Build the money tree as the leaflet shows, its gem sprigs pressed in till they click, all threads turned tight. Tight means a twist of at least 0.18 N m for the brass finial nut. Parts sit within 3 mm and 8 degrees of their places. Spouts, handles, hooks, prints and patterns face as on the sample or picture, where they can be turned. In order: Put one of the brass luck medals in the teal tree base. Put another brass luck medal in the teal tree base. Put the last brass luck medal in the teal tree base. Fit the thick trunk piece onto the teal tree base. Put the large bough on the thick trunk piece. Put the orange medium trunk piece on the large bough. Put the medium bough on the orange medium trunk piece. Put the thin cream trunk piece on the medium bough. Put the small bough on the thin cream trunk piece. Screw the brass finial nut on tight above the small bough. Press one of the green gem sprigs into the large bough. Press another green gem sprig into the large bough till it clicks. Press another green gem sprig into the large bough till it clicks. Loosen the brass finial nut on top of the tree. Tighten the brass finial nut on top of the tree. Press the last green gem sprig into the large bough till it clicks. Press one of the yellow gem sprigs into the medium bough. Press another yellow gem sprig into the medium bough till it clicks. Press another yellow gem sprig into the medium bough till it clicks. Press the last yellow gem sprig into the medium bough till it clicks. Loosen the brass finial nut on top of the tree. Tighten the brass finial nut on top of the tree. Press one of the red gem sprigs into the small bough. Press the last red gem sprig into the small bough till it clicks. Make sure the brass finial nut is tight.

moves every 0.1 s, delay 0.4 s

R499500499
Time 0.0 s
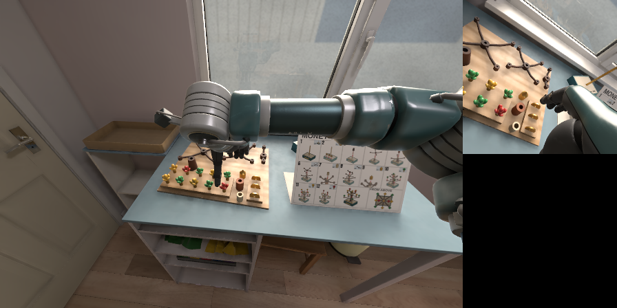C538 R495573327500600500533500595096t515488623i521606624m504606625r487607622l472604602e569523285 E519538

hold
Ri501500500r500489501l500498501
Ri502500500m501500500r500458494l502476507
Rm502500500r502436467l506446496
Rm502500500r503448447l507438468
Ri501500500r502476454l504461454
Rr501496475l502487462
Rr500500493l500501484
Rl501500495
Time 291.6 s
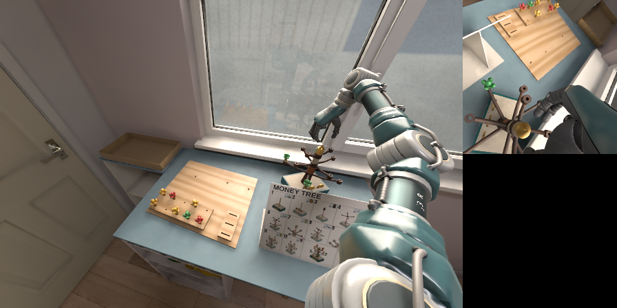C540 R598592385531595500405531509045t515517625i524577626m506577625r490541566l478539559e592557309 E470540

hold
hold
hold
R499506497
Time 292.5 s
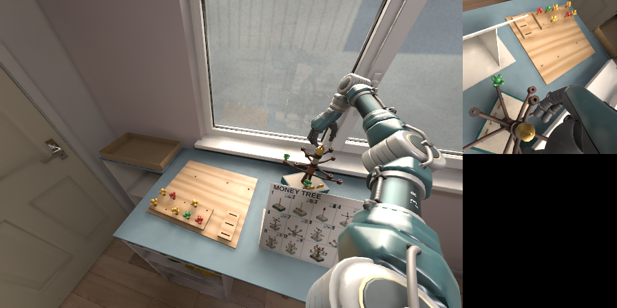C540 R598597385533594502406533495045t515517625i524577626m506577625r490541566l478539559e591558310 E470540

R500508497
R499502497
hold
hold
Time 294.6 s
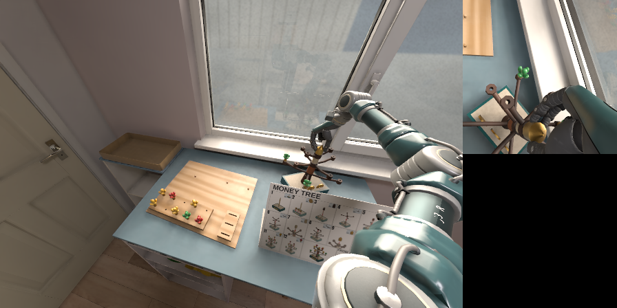C540 R599608386513594470462533586023t513527624i526563625m506566625r490541561l479540555e601560298 E470540

R500503498499525499500t508529490m501485494
R499503498499525500500t509528490m500486494r499501499l500501499
R499504498499526500500
R499504497498526500500
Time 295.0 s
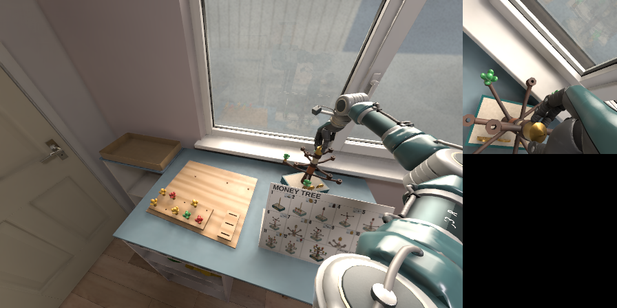C540 R599608386493595468518532593023t512527624i524564625m505566625r490541558l479541553e603559296 E470540

R499504497498525500500t509532488i498485495m500485494r500501499
R499504497499525500500t509535486i498484495m500483493
R498503497499525500500t510536485
R498503497498519500500
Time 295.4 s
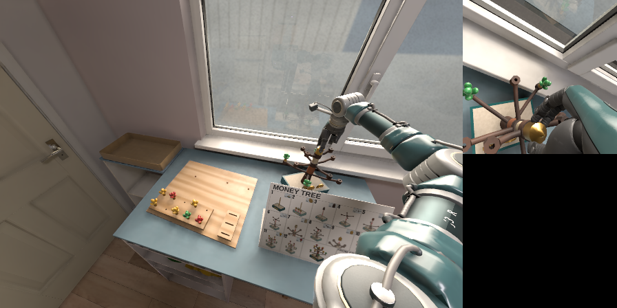C540 R599608386482595473551532580023t512526624i524564625m505566625r490542556l478542551e603559296 E470540

R498503497498512500500t512535486
R498503497499509501500
R498503497499509501500t513533487i496486495
R498503497498509501500
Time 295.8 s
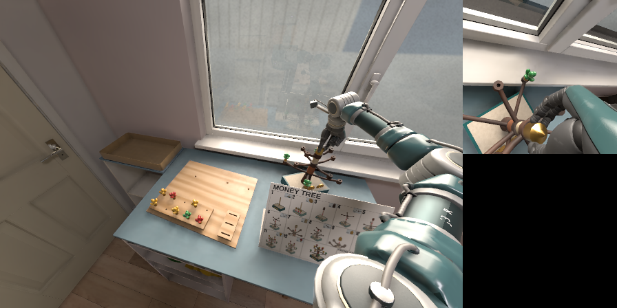C540 R599608386474595481574532559023t512526624i525562625m505566625r490543556l478542551e602560297 E470540

R498503498498509501500t513532488i496487495m500484494
R497503498498509501500m500485494
R499499499500498500500t513532488
hold
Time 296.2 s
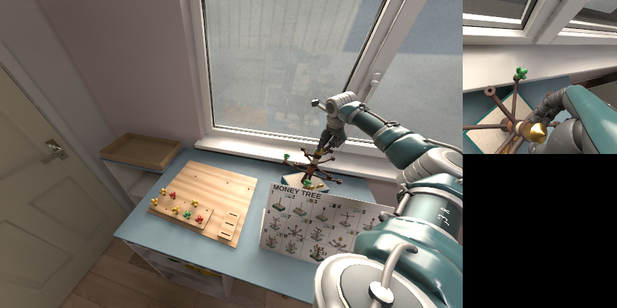C540 R600608386471595487585532543022t511526624i525562625m505566625r490543556l478542551e602560298 E470540

Rt513532488
hold
hold
Rt509523493i498490497m500489496
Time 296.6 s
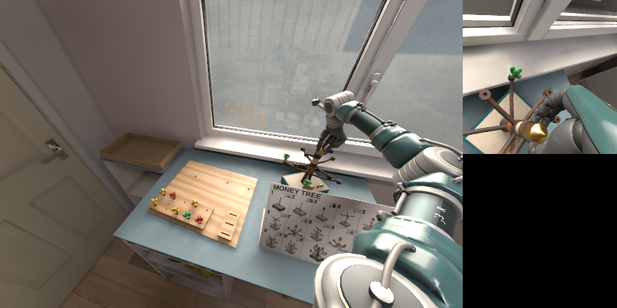C540 R600608386470595488587532537023t512526624i524562625m505565625r490543556l478542551e601560299 E470540

R499498499t503507499i499497499m500497499
Rt500499500i500501500m500501500
R499497498t500499500i500502500m500502500
R499495498t500499500i500502500m500503500
R499493498t500498500i500502500m500503500
R499493497t501495499i500507500m500506500r500499502l500499501
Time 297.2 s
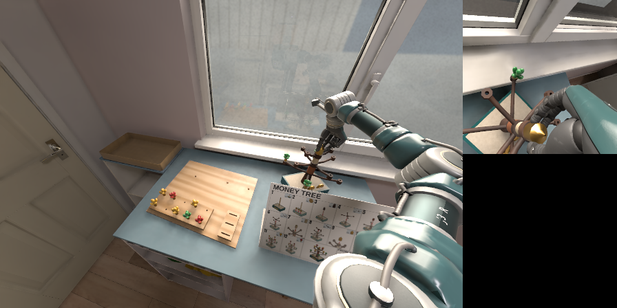C540 R600608386471595488587532539024t513525625i524563625m505565625r490543556l478542551e602560298 E470540

R500492497t501491499i500512500m501510500r500499504l501498503
R500484498t502493500m501507500l501498506
R499476499t501496500m501504500r500499506l500499504
R499477498t501500500i499502500
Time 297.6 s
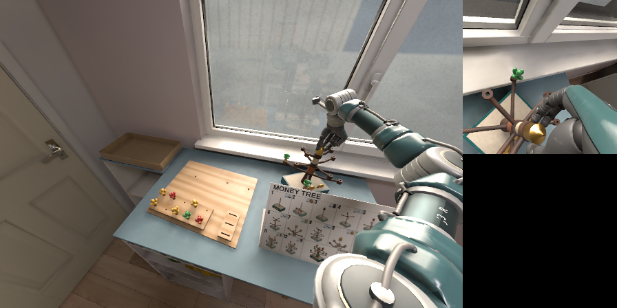C540 R599607386470595488586532539028t513523625i524565625m505568625r490543556l478542551e601560298 E470540

R498483498r500500503l500500502
R499491498r500500502
Rr500500502
Rl500500502
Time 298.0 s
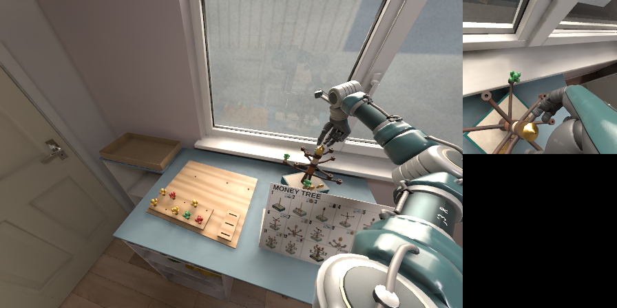C540 R600599386470595488586532538046t514515624i524577625m506577625r490541562l478540556e601560299 E470540

hold
R499499498r500499501
Rl501499501
Rt500499501i500502501
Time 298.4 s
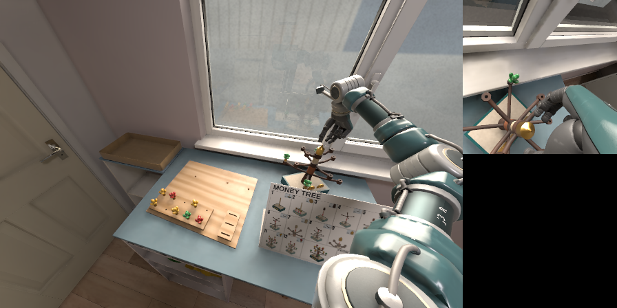C540 R600596386470595488586532538046t515516624i523577625m506577625r490541565l478540558e600560300 E470540

Rt500493502i498509502m500491497
Rt500483501i495518501m499475480
Rt500476499i494523498m500468460
Rt501478497i494519496m500478459
Ri496511497m501492471
hold
Rt500498500m500499494
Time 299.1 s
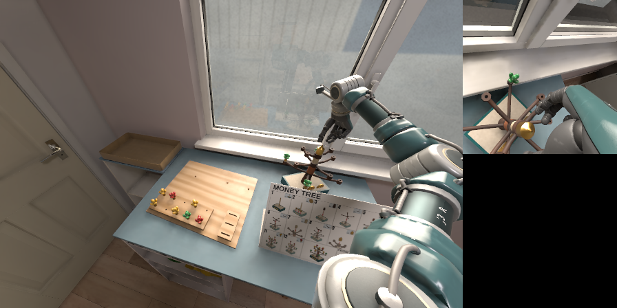C540 R600596386470595487586532538050t515512625i522583627m506572624r490540566l479539560e600560300 E470540

Rm500499497
hold
hold
hold
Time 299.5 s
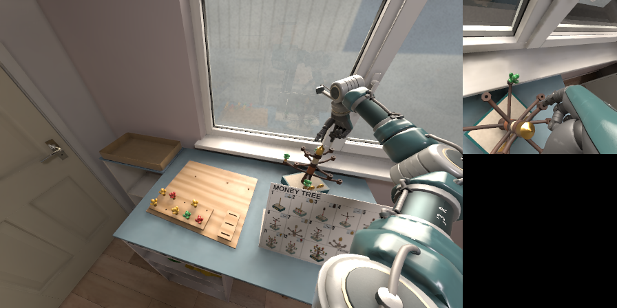C540 R599596386470595488586532538072t516488623i515606624m506544578r490540566l479539560e600560300 E470540

hold
R493491496501497500500t500507502i500489502
R483484493502493500500t500513502i500483502
R468488489502489500500t500514501i500484501
R455497485503486500500t500510500i500488500
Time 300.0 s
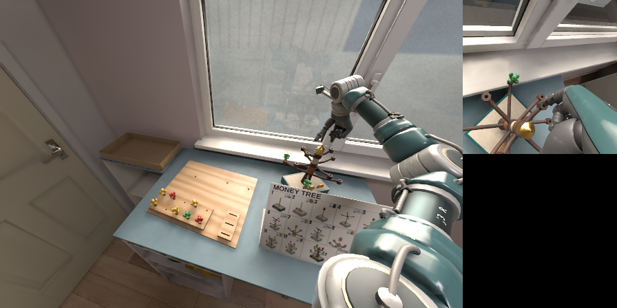C540 R600596386470595487586532539072t515488623i515606624m506543575r490540566l479539560e600560300 E470540

R450505483503484499500t500506500i500489500
R449509482503483500500i500490500
R449512483503482500500t500501498i500495500
R450514484503481500500t500507499i500497500
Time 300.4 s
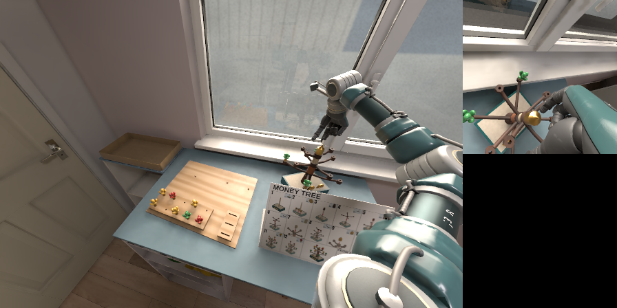C540 R590592383472595486581531550052t515499625i515589625m506543575r490540566l479539560e601559298 E470540

R452515484503482500500t500510500
R454515484504482500500t500510500
R455515484504482500500t500509500i501488499m500500499r500500499l500500499
R456515484503482500500t499500500i500499500r500501500l500501500
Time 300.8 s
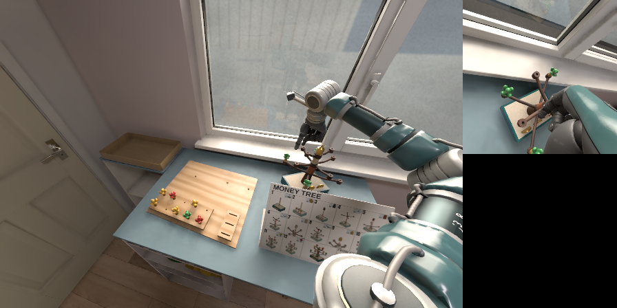C540 R571596377477596485568527568042t515504625i515579625m506543575r490540566l479539560e604558294 E470540

R456516485503481500500t500501500i500499500
R456516485503481500500i499506500m500500501r500500501
R458516485504482500500
R458517485504482500500t500501500l500499500
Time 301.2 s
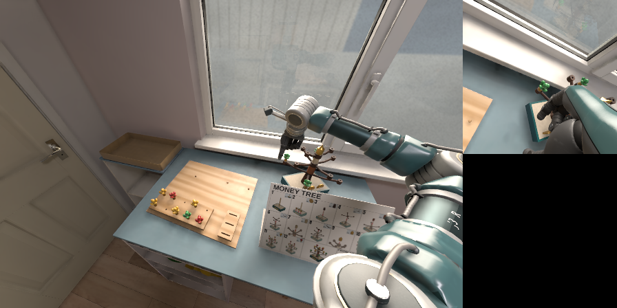C540 R548603370483597485544522587027t515516625i516573625m506543574r490540566l479539559e604559295 E470540

R458516485503482500500
R458516485503482500500e489507514
R458516485504482500500
R458516485504482499500
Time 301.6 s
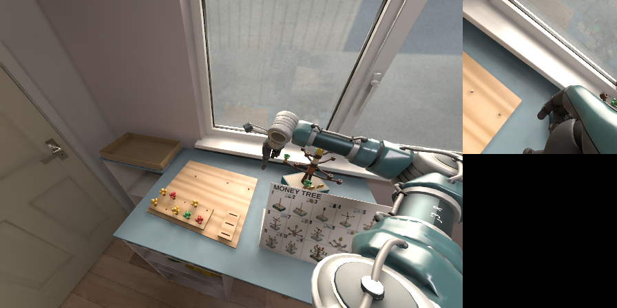C540 R530611364488598486518516597029t515516625i515577625m506543575r490540566l479540560e601561299 E470540

R458517484503482499500
R457517485504481500500
R458518485504481500500
R458518484503482500500
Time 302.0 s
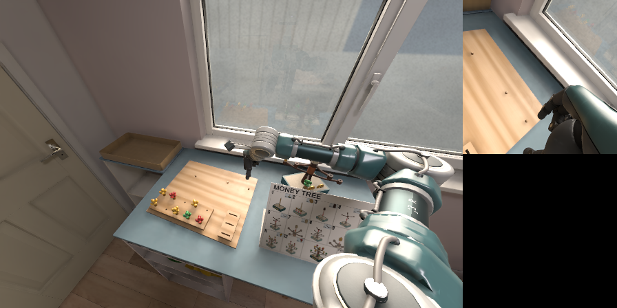C540 R512618358493599488491511599029t515516625i515577625m506543575r490540566l478539560e596565305 E470540

R457518484503482500500
R456519484504482499500e472514516
R455521483504482499500
R454521484504482500500
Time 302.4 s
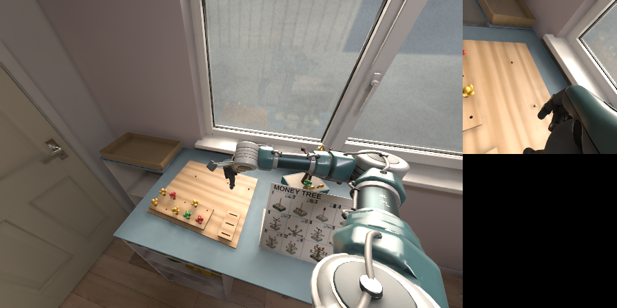C540 R494626352497600492464507593029t515516625i515578625m506543575r490540566l478539560e587572313 E470540

R454523483504482500500
R454525483504482500500
R455528483503483500500
R458528484503485500500e466517505
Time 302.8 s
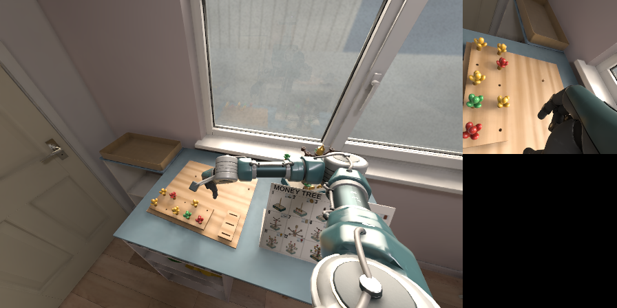C540 R475635346500600496440503580029t515516625i515578625m506543575r490540566l478539560e575580320 E470540

R471526488503488500500e475513502
R484522493502492500500e487509500
R495513496
hold
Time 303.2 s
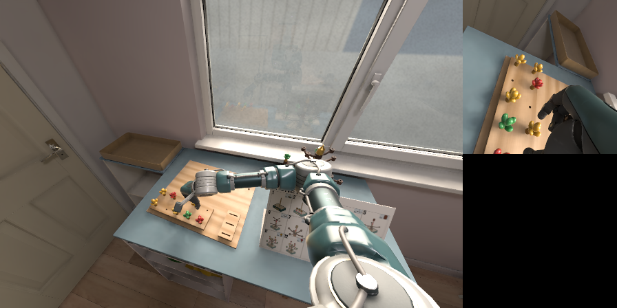C540 R455646340501600501421500562029t515516625i515578625m506543575r490540566l478539560e559589324 E470540

R500499499
hold
hold
hold
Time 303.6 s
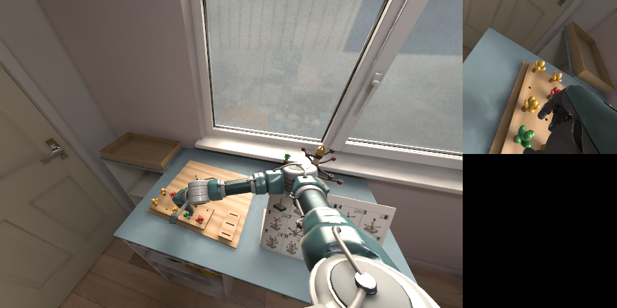C540 R449654337501600504416499554029t515516625i515578625m506543575r490540566l478539560e552593325 E470540

hold
R500500499
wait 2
R500499499
hold
R500503499500499500500t500506500i500495500
R500511498501498500500
R500517497501498500500
R501518497501497501500t500505500i500495500
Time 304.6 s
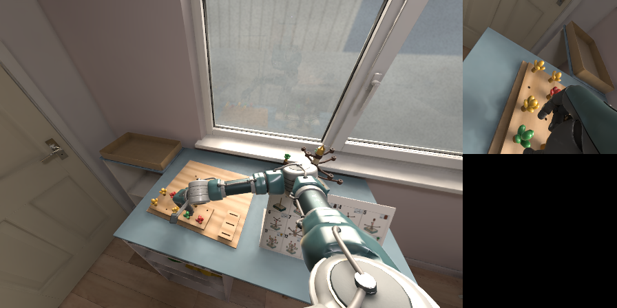C540 R449654338500600504416498554029t515516625i515578625m506543575r490540566l478539560e552593325 E470540

R501516497t500505500
R500511498t500505500i500495500
R499507498t500505500i500495500
R499503499t500505500i500495500
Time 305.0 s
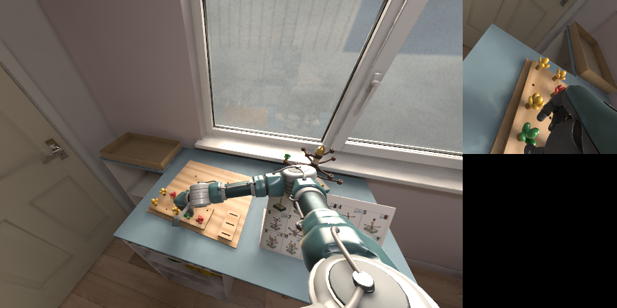C540 R449659338500600504414498552021t515522625i515573625m506543575r490540566l478539560e552595324 E470540

Rt500505500i500495500
R500500498t500501499i500499499
Rt500506498i500494498m500500498r500500499l500500499
Rt501512496i502489496m500500497r500500497l501500497
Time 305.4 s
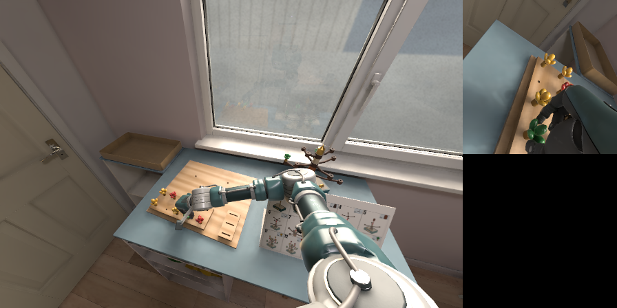C540 R449664338499600505414497551013t515527625i515568625m506543575r490540566l478539560e552597323 E470540

Rt501515496i502486497
R499494499t501516495i502485496m500500497r500500497l501501497
R499485499m500500497r500500497l501501497
R506476501500502500500i502484495m500500497r500500497
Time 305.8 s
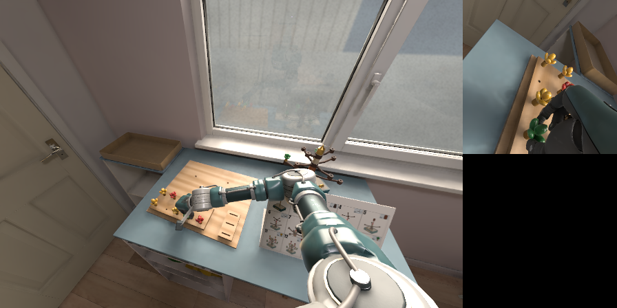C540 R449664338499600505414497550011t515529624i515566625m506543574r490540566l478539559e552598322 E470540

R517469506500505500500m500500497r500500497l500500498
R528467511500507500500m500500497r500500497l500500498e527478501
R537470515500509500500e533476498
R543474517500510500500m500500497r500501497l500501498
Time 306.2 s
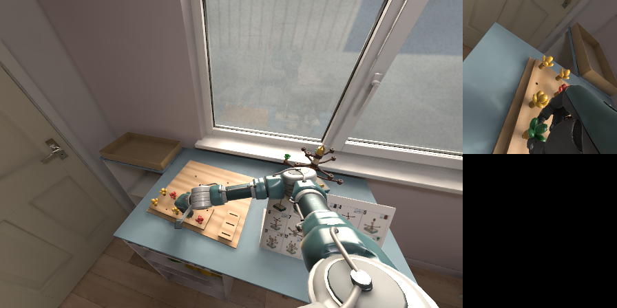C540 R449660338499600505414497551009t515531624i515566625m506543570r490540562l479540555e552596323 E470540

R545476517499510499500
R545478517499511499500m500500497
R545479518500511500500
R546480518500511500500m500501498r499501499l500501499
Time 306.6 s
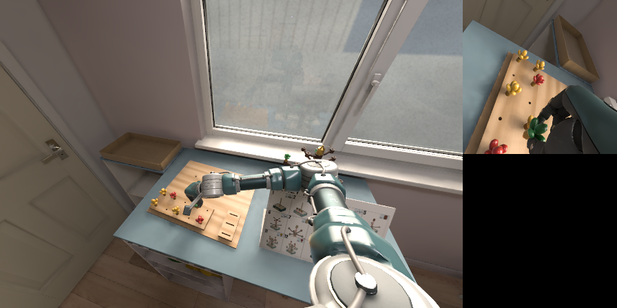C540 R463647343499600505420497560009t515531624i516566625m506543567r491540559l479540553e563588323 E470540

R547481518500512500500
R547482518500512499500
R547482517500512499500m500501500r500502499
R548481516500512500500
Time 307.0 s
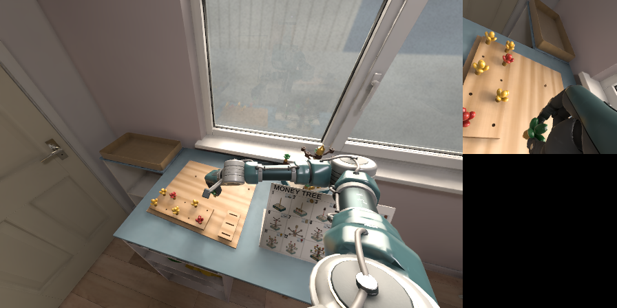C540 R480639350500600504430497571009t515531624i516566625m506543564r491541557l479541552e579580317 E470540

R548481514500512500500
R548481513500513500500
R548481512500513500500
R549481510500513500500
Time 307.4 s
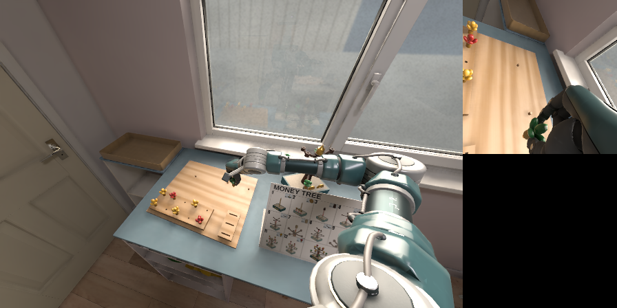C540 R504630360501600504445497584009t515531624i516566625m506545563r490542556l478542551e592571309 E470540

R550481509500513499500
R550481508499513499500
R550481506500513500500t502512497i502487496e515489474
R550480505500513500500t501507498i500492498e513489473
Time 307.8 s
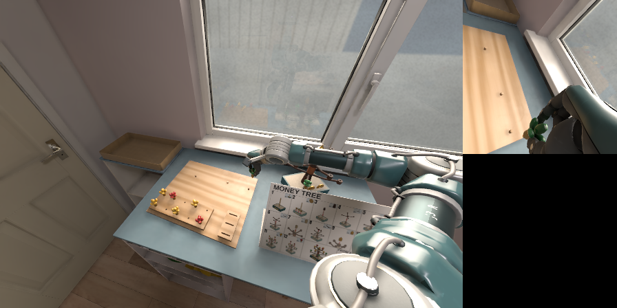C540 R525622366501600503462497593010t515531624i516566625m506545563r490543556l478542551e602562298 E470540

R550480503500513500500t501505499i500494499e510489476
R550482502500513499500
R550481501500513499500
R551481499499512500500m500500501r500500501
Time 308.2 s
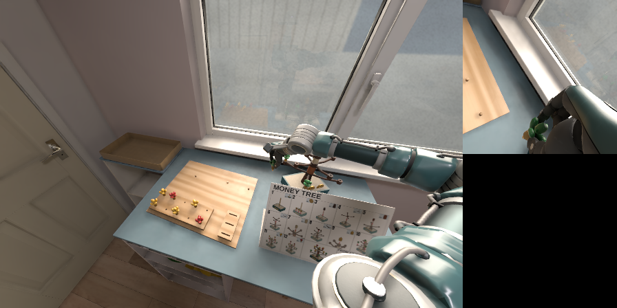C540 R547614370502600502482498598009t515531624i516565625m506545563r490543556l478542551e608555287 E470540

R551481498500512500500
R551482497500513500500
R551484496500512499500
R552488496500512499500e503498486
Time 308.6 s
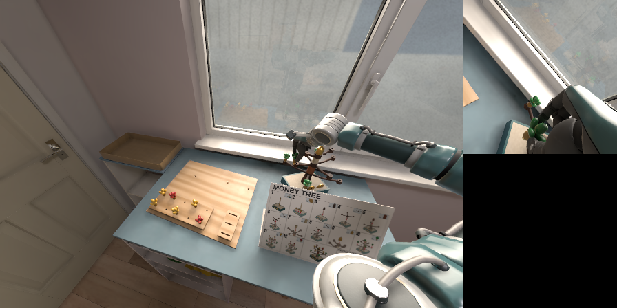C540 R569606371502600501501499600010t516530624i515565625m506545563r490543556l478542551e612551277 E470540

R552493496500512500500
R552501496500511500500
R551510496500511499500
R546521497500511499500t500507498i501492498
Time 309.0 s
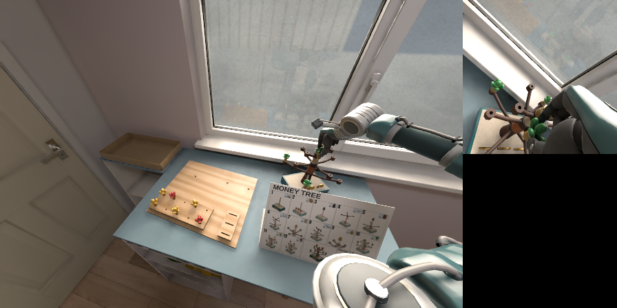C540 R592599370502600501519499598010t516530624i515565625m506545563r490543557l478542551e614547268 E470540

R537533497500510499500t501509498i502491497r500500499
R526542498500510499500t501510498i502489497
R516548498500510499500t501512497i502488497m500500499
R508545498500508500500t501514496i502486496
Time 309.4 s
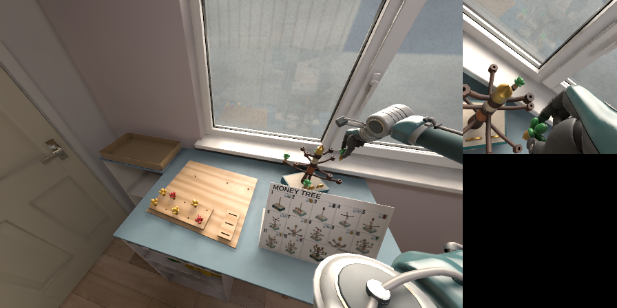C540 R615602369502600500536499593010t516530624i515565625m506545563r490543557l478542551e615546263 E470540

R503535498500505500500t501515495i502485495
R500521499500503499500
R498508499t500510497i501490497
Rt501505499i501495499
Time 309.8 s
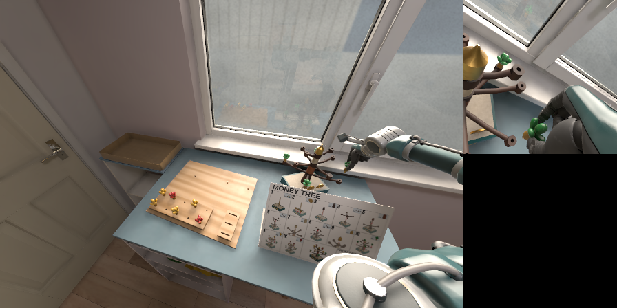C540 R626621368502600499549500587010t515530624i516565625m506545563r490543556l478542551e614547266 E470540

hold
Rm500500501
R499501498503502500500t500506498e501505499
R498504497508506499500
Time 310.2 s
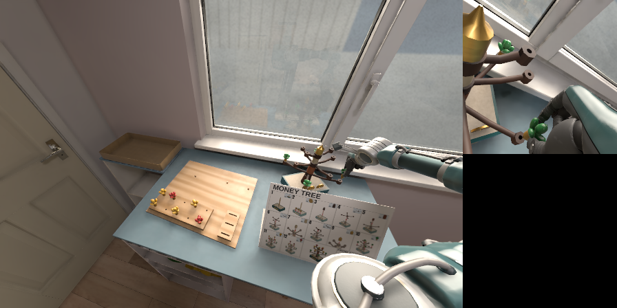C540 R626629368502600499553500585010t515530624i515565625m506545562r490543556l478542551e614548270 E470540

R498505496508506499500
R498505497505503500500
R498505499
R498505500
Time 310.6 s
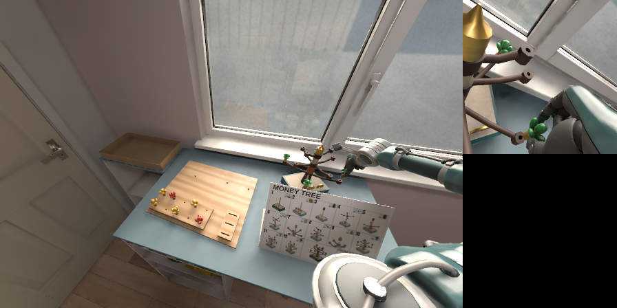C540 R626629368502600502555497584010t516530624i516565625m506545563r490543556l478542551e614549269 E470540

R499505499
R499505499
R499506498t501507499i501492498
R499503499t501505499i501494498
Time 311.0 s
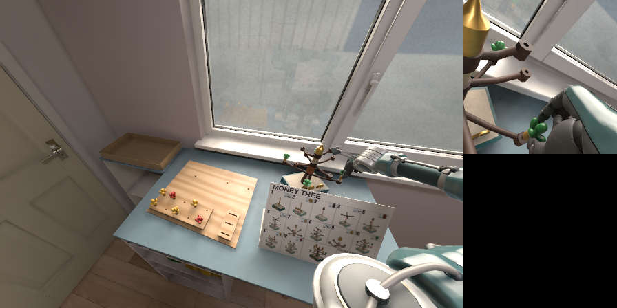C540 R626632368503600508558492581010t515530624i516565625m506545563r490543556l478542551e614549268 E470540

Ri500495499
Rt500503500
hold
R499497499l500500501
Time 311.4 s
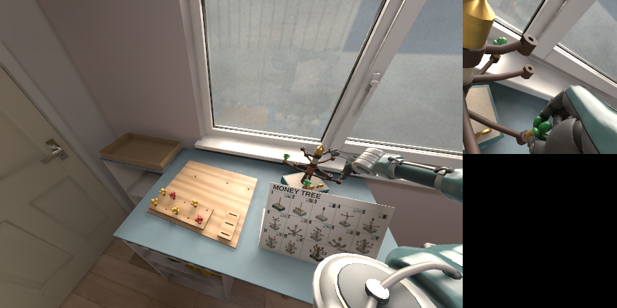C540 R626634368503600508558492581005t516533623i516561624m506545563r490543556l478542551e614550269 E470540

R499495499t500504499i500495499
R499495499t500504499
Ri501495499
Rt500504499r500500501
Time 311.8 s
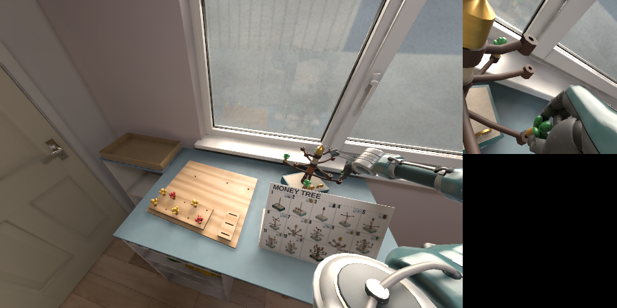C540 R626634368503600508558492581004t516534624i516561624m506545563r490543556l478542551e614550269 E470540

R499499499
hold
R499500499498502499500t500505499i500494498r499500500
R499502499496505498500i501493498r499500499l500500499
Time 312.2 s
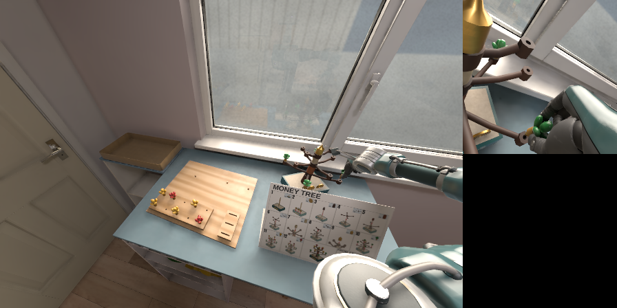C540 R626632368503600508558492581002t516535623i516560624m506545563r490543556l478542552e614550268 E470540

R499503500494506498500t501507498i501492497
R499503501494507498500
R499503500495506498500t501508498i501491498m500500499
R499504499t500509498i501491498
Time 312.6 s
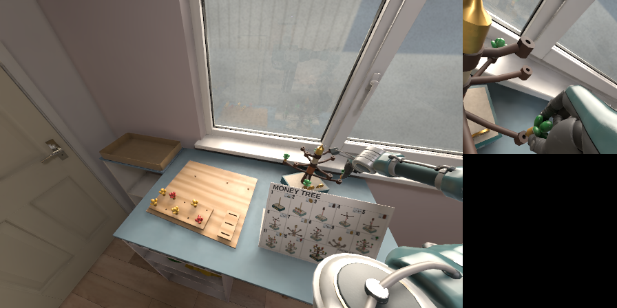C540 R626633368504600506560493580003t516534624i516561625m506545563r490543557l478542552e614550269 E470540

R500504499i501490497
R500504498
R499505498t500507498i501491497
R498505499t500506498i501492498
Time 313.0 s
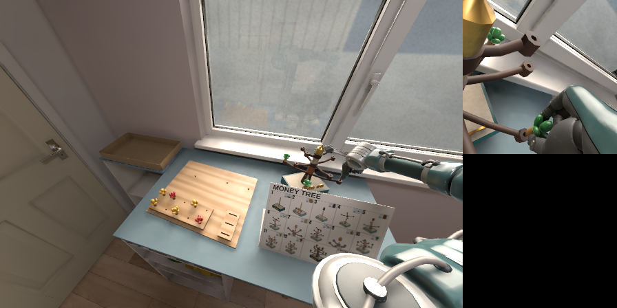C540 R626634368506600498567497575003t516535624i516561625m506545563r489543556l478542551e613551274 E470540

R499504499i501493498
Rt500505498
Ri501494498
R499499499m500500501
